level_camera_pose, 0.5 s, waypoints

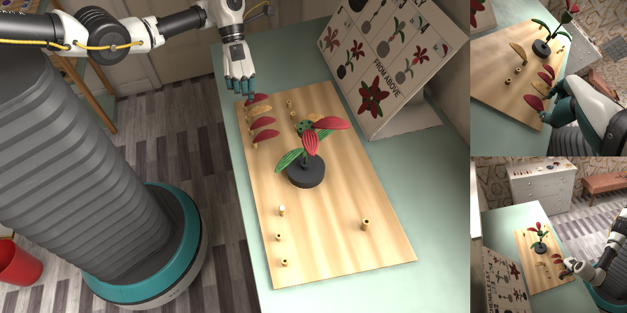R -67 635 668, -3 100 -3, 16 -2 -99, 18, tips 15 24 124, 15 70 125, 6 43 74, -10 40 66, -21 39 60. Base. Camera 712, -13 80 58, 99 16 0
R483659417497600497516498401018t500500500i500500500m500500500r500500500l500500500 B500500500

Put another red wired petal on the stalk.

R485661417498600497519497402018t500501500i499499500r500500499
